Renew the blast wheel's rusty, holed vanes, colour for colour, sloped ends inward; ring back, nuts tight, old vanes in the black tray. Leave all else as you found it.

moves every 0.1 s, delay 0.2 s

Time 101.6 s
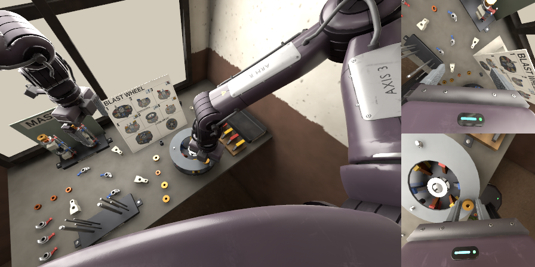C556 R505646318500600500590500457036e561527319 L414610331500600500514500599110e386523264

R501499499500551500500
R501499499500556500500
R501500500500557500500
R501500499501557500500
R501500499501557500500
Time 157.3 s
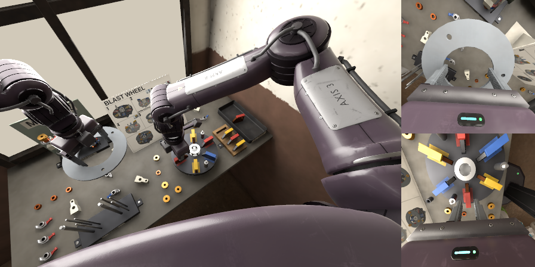C556 R479647323500600500558500418027e544541322 L411625317500600500542500591096e379529255

hold
hold
hold
hold
hold
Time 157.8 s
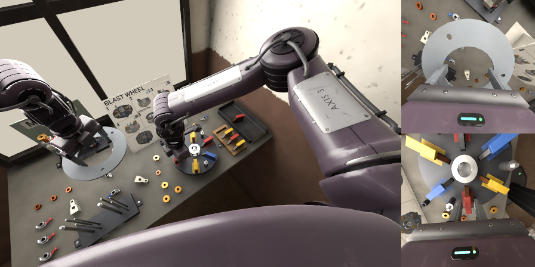C556 R479652323500600500558500419027e543545322 L411625317500600500542500591096e379529255

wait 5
R501499499500500500473
hold
hold
R502499498
hold
hold
R502494499
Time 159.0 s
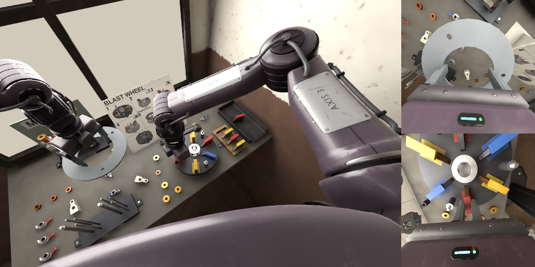C556 R479652323500600500558500419013e543545322 L411625317500600500542500591096e379529255

R502483499
R501468499
R502452499e507472497
R510449505500501500500e515469496
R527462518500503500500
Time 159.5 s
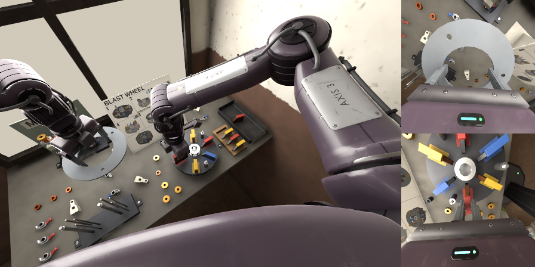C556 R479639323500600500558500419013e546537321 L411625317500600500542500591096e379529255

R542479529500505500500
R550491535500506500500
R552498536500506500500
R552499536500506500500
R552499535500506500500
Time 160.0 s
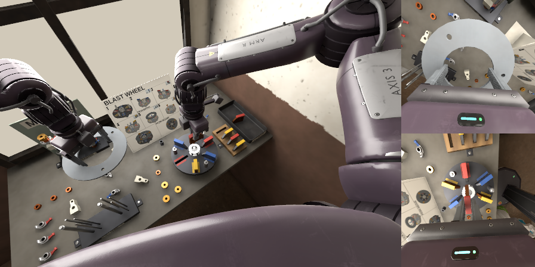C556 R500628339500600500550500414013e566530319 L411625317500600500542500591096e379529255

R552498535501506500500
R552499536501506500500
R552499536500506500500e515500495
R552499536500506499500
R552499536500506499500
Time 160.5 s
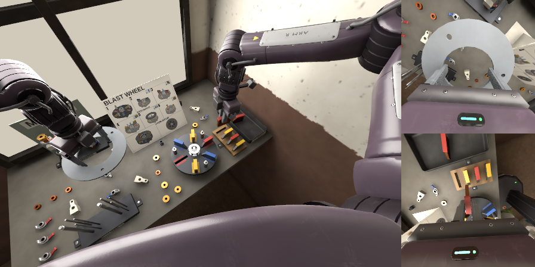C556 R525628357499600500541500409013e580530316 L411625317500600500542500591096e379529255

R548505533500505500500
R536519525501504500500
R524534515
R511543506
R502545500
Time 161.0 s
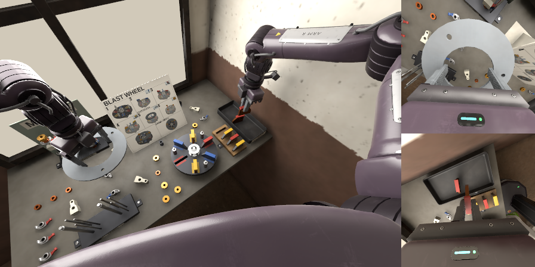C556 R549635375500600500532500405013e584534314 L411625317500600500542500591096e378529255

R499540498
R499532498
R500524498
R500515497
R500506498
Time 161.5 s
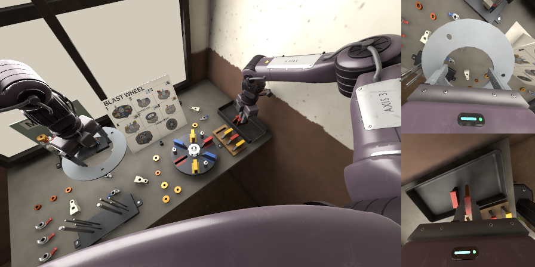C556 R551658376500600500533500405013e580548318 L411625316500600500542500591096e378529255

hold
hold
R501499498
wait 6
R501499498500501500514
R501500498
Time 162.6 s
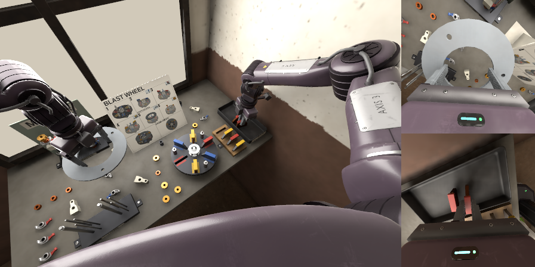C556 R551660376500600500533500405013e580549318 L411625316500600500542500591096e378529255

R501500499500500500500
hold
hold
R500488498
R500471497
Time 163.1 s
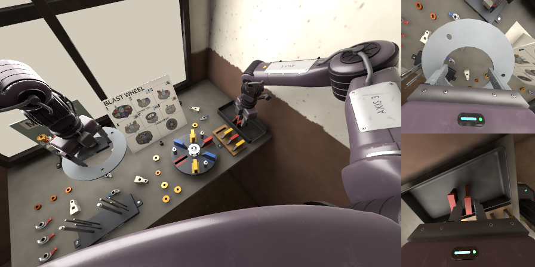C556 R551660376500600500532500405027e579549318 L411625317500600500542500591096e378529255

R494465484500495500500
R485473464500488500500
R478486452500484500500
R476499448500482500500e507491495
R482513460500486500500
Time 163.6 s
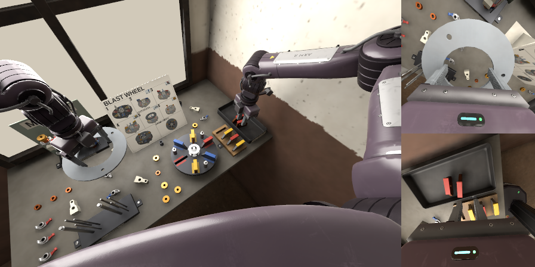C556 R546647366500600500543500410027e586540315 L411625316500600500542500591096e378529255

R492524481499493500500
R498527494
R500523499
R501514499
hold
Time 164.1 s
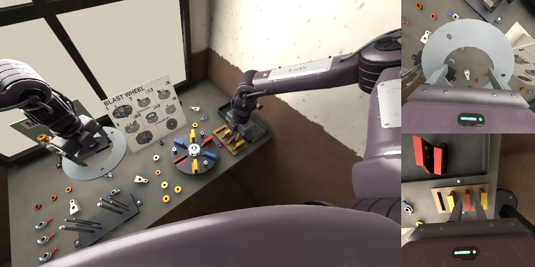C556 R539658352500600499558499418027e586543315 L411625317500600500542500591096e379529255

hold
hold
hold
hold
R501500499500500500473
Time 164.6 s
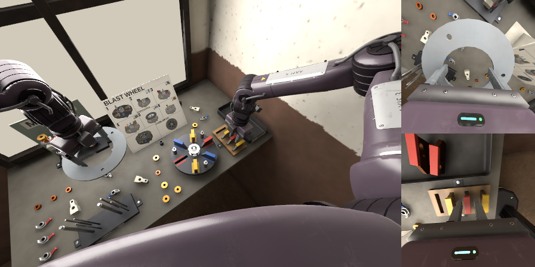C556 R539659353500600500558500418027e586543316 L411625317500600500542500591096e378529255

hold
hold
hold
hold
R501499499
hold
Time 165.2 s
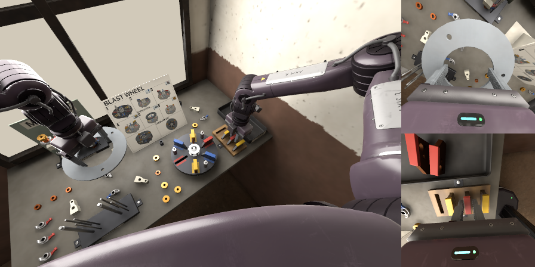C556 R539660353500600500558500418014e586544316 L411625317500600500542500591096e378529255

hold
R501493499
R501481499
R501466499
R501452499
R498445497500504500500
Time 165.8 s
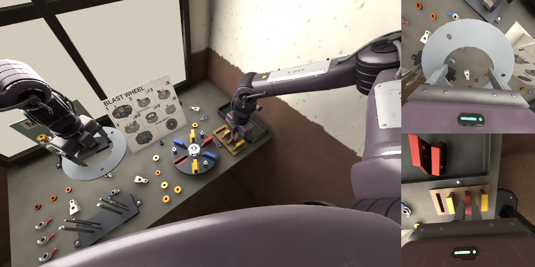C556 R539654352500600500558500418013e588539314 L411625317500600500542500591096e378529255

R492444495500512500500
R485456491500523500500e497484497
R475478487500537500500e490494504
R469494484500547500500e484504510
R467499483500550500500e481508512
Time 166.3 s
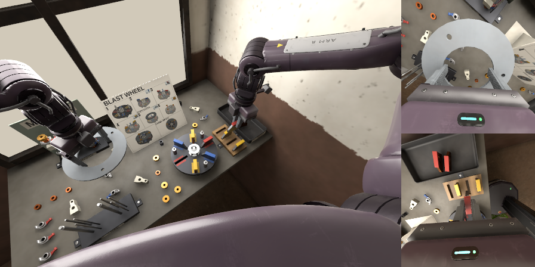C556 R536630351500600500541500409013e591530310 L411625317500600500542500591096e378529255

R467499483500550500500e480509512
R467499482500550501500e480509511
R468499482501550501500e474501510
R468499482501550500500e474498509
R468498483500550500500e472497508
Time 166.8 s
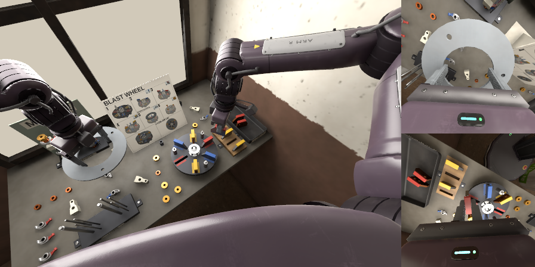C556 R516628341500600500444500417013e579533316 L411625317500600500542500591096e379529255

R468499483500550501500e471500507
R468498483500550501500e470499506
R469499483500550500500e468499505
R469499483500550500500e468500504
R468499482500550501500e467501502
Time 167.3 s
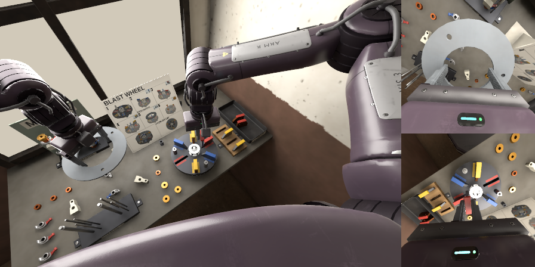C556 R497628332500600500400500498013e564532320 L411625317500600500542500591096e379529255

R469502483500548501500e467502501
R472512485500544500500e468508501
R480523489500534500500e474517502
R491534494500518500500e484524503
R499535498e489521502
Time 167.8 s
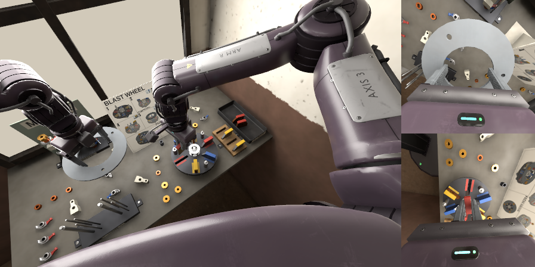C556 R480633324500600500434500575013e548536321 L411625317500600500542500591096e379529255

R502527499e493515501
R502515499e497512501
R502505499e497505500
Re499500500
hold
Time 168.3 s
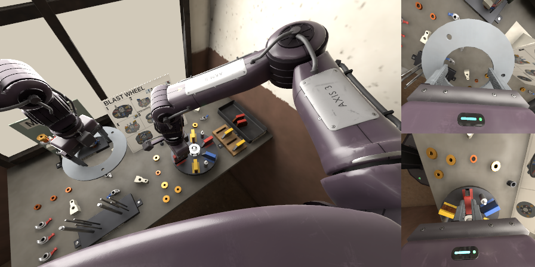C556 R478647323500600500442500581013e544543322 L411625317500600500542500591096e379529255

hold
hold
R501500499
R500502498
R500504498
R501504499
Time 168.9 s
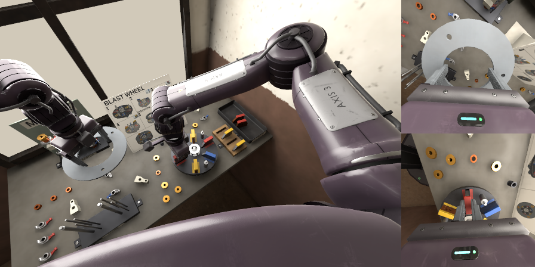C556 R478648323500600500442500581013e544543322 L411625317500600500542500591096e379529255

R501504499
R502504499
R501504498
R501504499
R501504499
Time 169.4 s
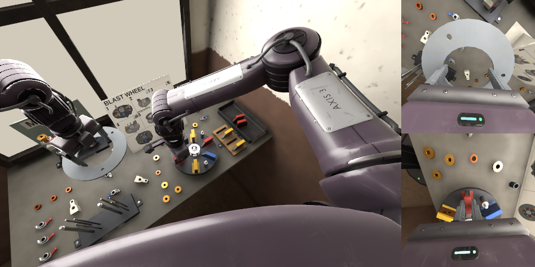C556 R478651323500600500442500581013e543545322 L411625317500600500542500591096e379529255

R501502498
hold
hold
R501499498500500500514
hold
hold
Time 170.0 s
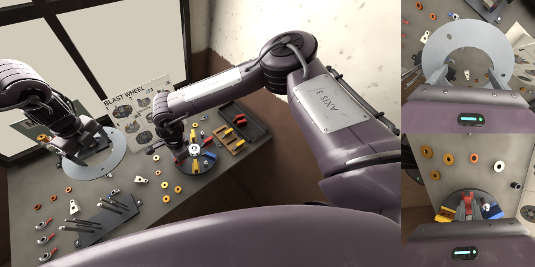C556 R478652323500600500442500581013e543546322 L411625317500600500542500591096e379529255

hold
hold
R502490500
R502475500
R505464498500494501500
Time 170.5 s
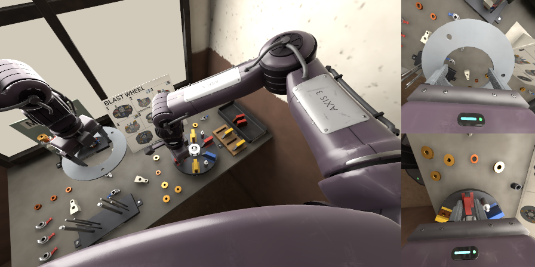C556 R478652323500600500442500581027e543546322 L411625317500600500542500591096e379529255

R511460494500484501500
R518469491500473500500e515473497
R523486489500463500500e515480497
R525497488500457500500e514485497
R526500488500456500500
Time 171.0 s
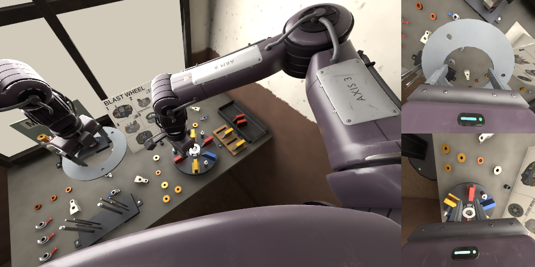C556 R483635321500600500420499560027e552533321 L411625317500600500542500591096e379529255

R523509490500461500500
R518522491500470500500
R511529493500481500500
R505528497
R502523499
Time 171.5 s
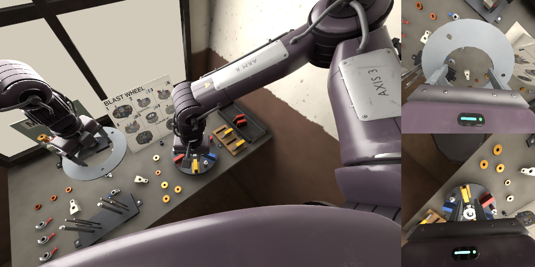C556 R494642316500600500400500494027e557532321 L411625317500600500542500591096e379529255

R501518499500500500500
R502512499
hold
hold
hold
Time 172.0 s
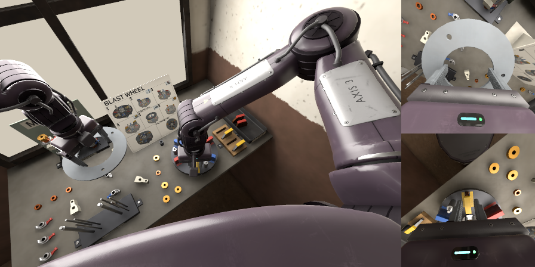C556 R495652315500600500400500491027e555538322 L411625317500600500542500591096e379529255

hold
hold
hold
hold
hold
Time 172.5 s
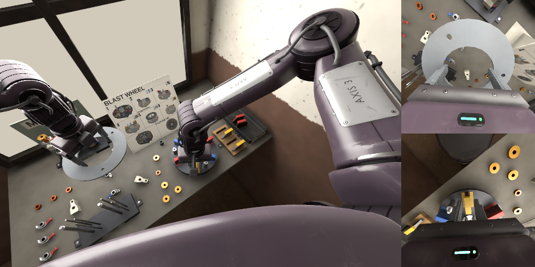C556 R495652315500600500400500491027e555538322 L411625317500600500542500591096e379529255

hold
R501500499500500500473
hold
hold
hold
hold
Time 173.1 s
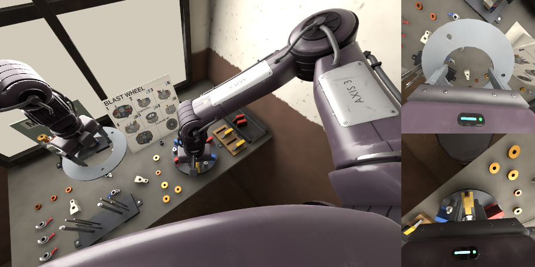C556 R495652316500600500400500491024e554538322 L411625317500600500542500591096e379529255

hold
R501497499e497495499
R501487499e500488498
R502473499e506484497
R502457499e511475494
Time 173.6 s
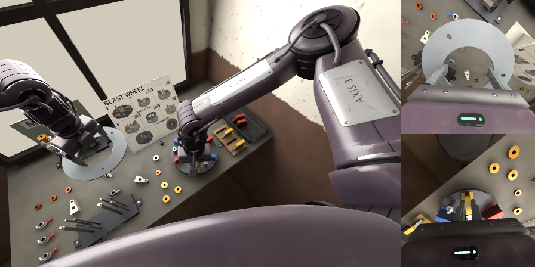C556 R495650315500600500400500491013e554535322 L411625317500600500542500591096e379529255

R505450502501497500500
R518458513500486500500
R533472526500475500500
R543486535500467500500
R547495539500464500500e538502491
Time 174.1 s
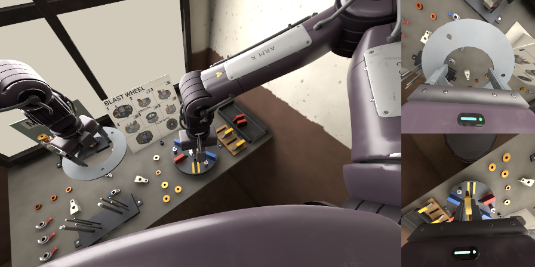C556 R500630320500600500403500476013e563524318 L411625317500600500542500591096e379529255

R548499540500462500500e541518494
R548500539500462500500e536520494
R548500538500462500500e529516493
R548499538501461500500e521511493
R548499538501461500500e516510494
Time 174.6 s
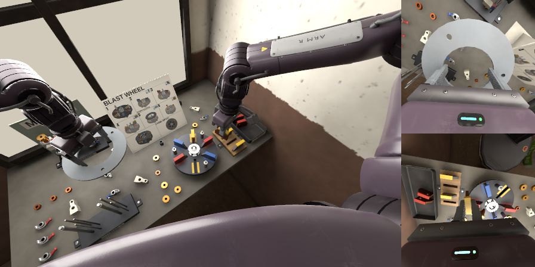C556 R525628342499600500440499420013e584526312 L411625317500600500542500591096e378529255

R547498539501462500500e511508496
R547499539501462500500e504508500
R545502537500463499500e498506503
R535517528501471499500e494514508
R521532517501481500500e493522510
